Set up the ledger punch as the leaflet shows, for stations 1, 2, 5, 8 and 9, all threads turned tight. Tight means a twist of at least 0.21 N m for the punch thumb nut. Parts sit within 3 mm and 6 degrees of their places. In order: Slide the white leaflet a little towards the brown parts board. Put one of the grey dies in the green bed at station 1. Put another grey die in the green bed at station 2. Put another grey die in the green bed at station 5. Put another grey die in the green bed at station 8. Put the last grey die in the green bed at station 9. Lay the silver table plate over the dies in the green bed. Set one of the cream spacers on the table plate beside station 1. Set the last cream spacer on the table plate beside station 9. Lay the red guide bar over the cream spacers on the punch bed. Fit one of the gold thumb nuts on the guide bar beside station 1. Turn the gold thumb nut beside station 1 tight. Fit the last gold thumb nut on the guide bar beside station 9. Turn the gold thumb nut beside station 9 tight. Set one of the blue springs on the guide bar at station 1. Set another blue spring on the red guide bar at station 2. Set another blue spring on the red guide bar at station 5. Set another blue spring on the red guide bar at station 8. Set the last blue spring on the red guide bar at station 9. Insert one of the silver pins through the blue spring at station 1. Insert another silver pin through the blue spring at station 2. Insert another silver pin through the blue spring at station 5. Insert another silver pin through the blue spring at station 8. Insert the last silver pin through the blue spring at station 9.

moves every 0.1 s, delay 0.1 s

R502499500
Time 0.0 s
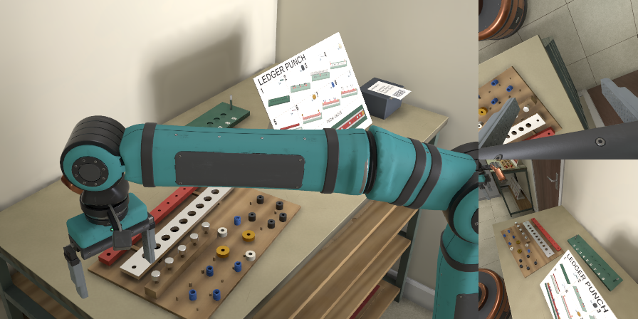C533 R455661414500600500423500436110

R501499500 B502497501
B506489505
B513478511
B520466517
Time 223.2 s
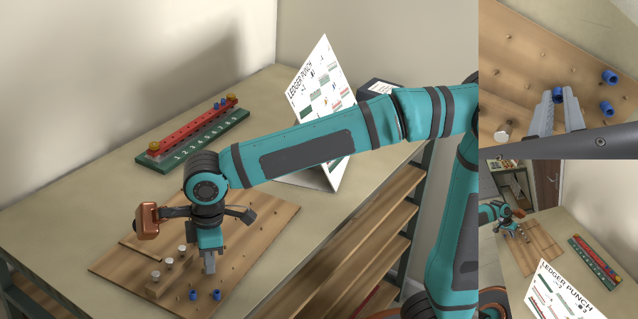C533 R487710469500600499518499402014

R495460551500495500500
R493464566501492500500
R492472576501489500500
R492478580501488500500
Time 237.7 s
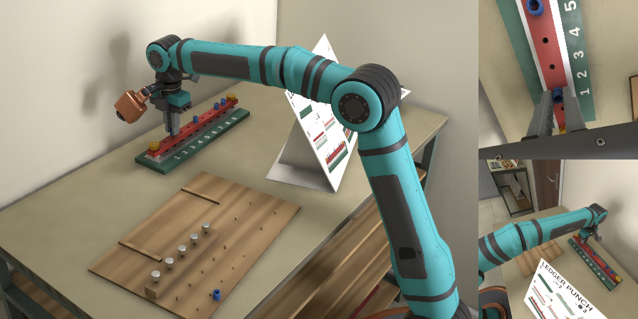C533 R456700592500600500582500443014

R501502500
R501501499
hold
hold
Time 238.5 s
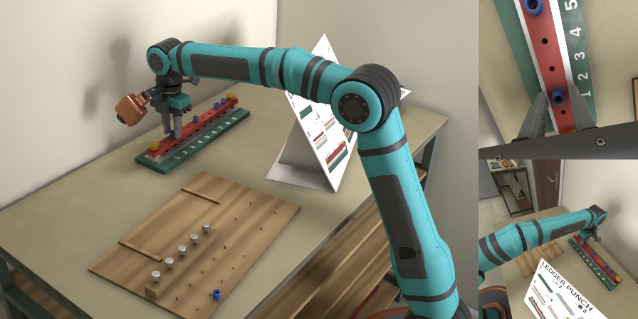C533 R456702592500600500582500443028

R501496499
R501488499
R501478497
R504468486500501500500
R508463470500503500500
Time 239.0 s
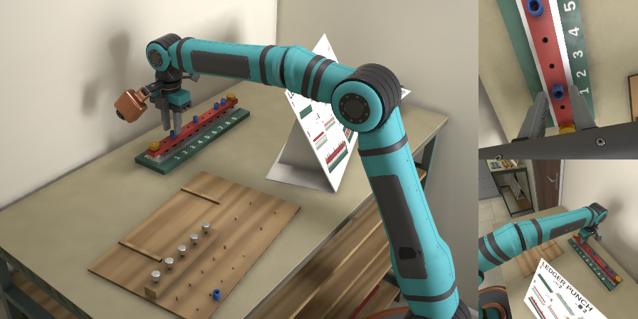C533 R456697591500600500582500443028

R514466448500506500500
R518472433500509500500
R521482423500513500500
R521487420500515500500
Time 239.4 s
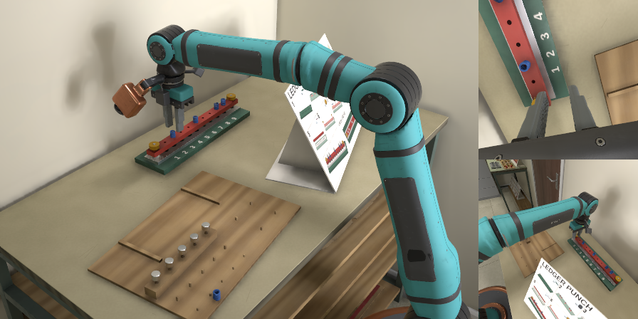C533 R460687574500600500577500437028

R521493419499517500500
R521495419499517500500
R521498420499518500500
R522499419500519500500
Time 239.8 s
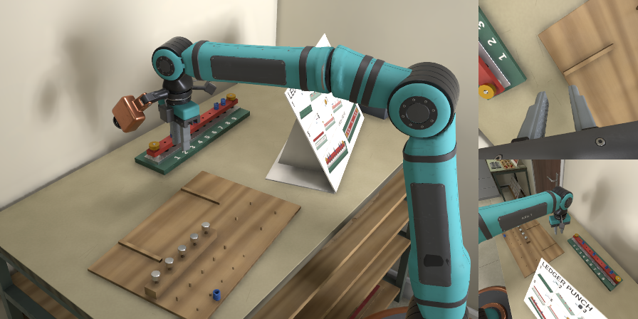C533 R467684546500600500563500422028

R522501419499520500500
R522503419499520500500
R521505420499520500500
R521507420499520500500
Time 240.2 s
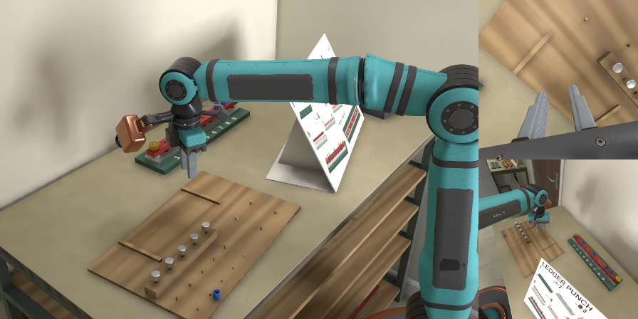C533 R475685518500600500543500410028

R521509420499519501500
R521510420499519501500
R521512421499517500500
R521515421499516500500
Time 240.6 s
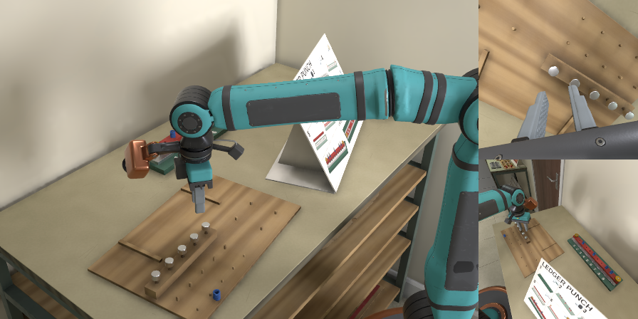C533 R482689490500600500521500402028

R521519422499515500500
R520523425499513500500
R518526435499509500500
R514528448499506500500
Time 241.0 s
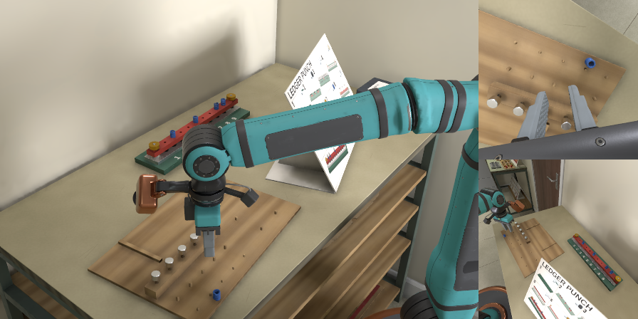C533 R489696464500600501504500400028

R510526466
R505521480
R502513492
hold
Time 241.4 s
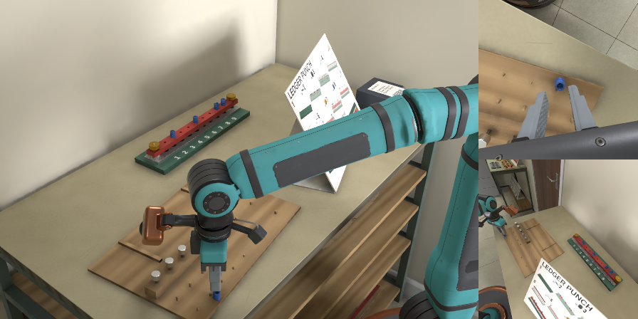C533 R492705452500600500500500400028

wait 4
R502498500
hold
hold
R502506501
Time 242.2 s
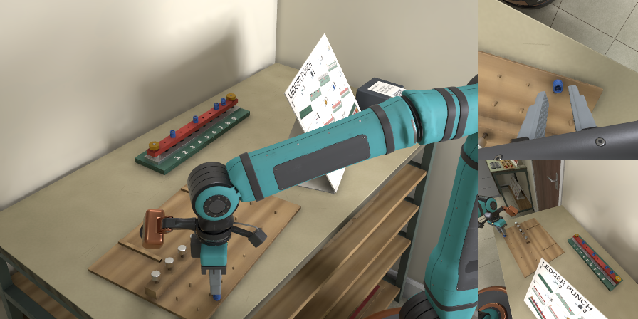C533 R492706452500600500500500400028

R501512501
R501516501
R501514500
R501510500
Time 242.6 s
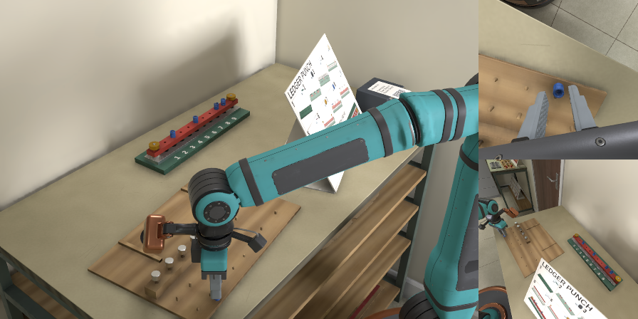C533 R492710452500600500500500400028

R502507500
R501503500
R501501500500500501472
hold
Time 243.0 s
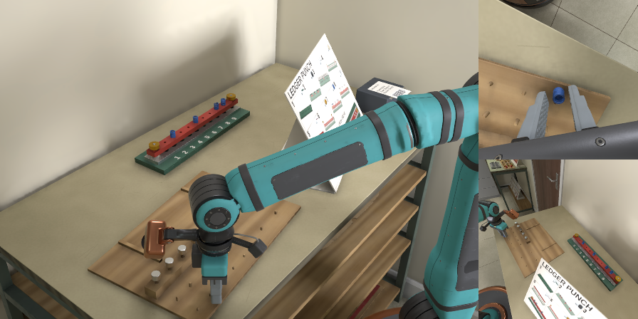C533 R492713452500600500500500400028

R501499500
hold
R501498500
R501491500
R501483502
